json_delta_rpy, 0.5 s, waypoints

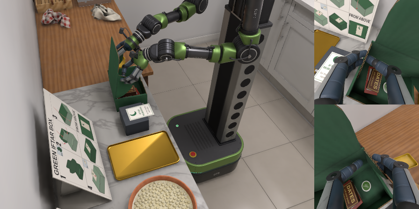R 550 -101 1013, 70 -34 -63, -50 -86 -10, 25, tips 0 -17 144, 12 21 146, -12 29 146. L 557 96 1013, 77 15 -62, 24 -97 7, 0, tips 0 5 142, 12 -6 146, -12 -13 145. Base. Camera 753 1055 1837, -24 -65 -72, -94 35 0

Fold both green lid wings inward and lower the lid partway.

{"right": {"position": {"x": -16.6, "y": -1.0, "z": -5.0}, "rotation": {"roll": -2.1, "pitch": 0.6, "yaw": 10.0}, "grip": 0.00, "thumb": {"thumb_x": 0.0, "thumb_y": 24.0, "thumb_z": -12.1}, "index": {"index_x": 0.0, "index_y": -22.2, "index_z": -7.9}, "middle": {"middle_x": 0.0, "middle_y": -22.4, "middle_z": -6.6}}, "left": {"position": {"x": -0.9, "y": -1.3, "z": -2.4}, "rotation": {"roll": 0.2, "pitch": 0.3, "yaw": -0.3}, "thumb": {"thumb_x": 0.0, "thumb_y": -12.1, "thumb_z": -6.0}, "index": {"index_x": 0.0, "index_y": 32.4, "index_z": -22.9}, "middle": {"middle_x": 0.0, "middle_y": 4.5, "middle_z": -1.6}}, "base": {"forward": -0.2, "left": -0.1, "turn_left": 0.0}}
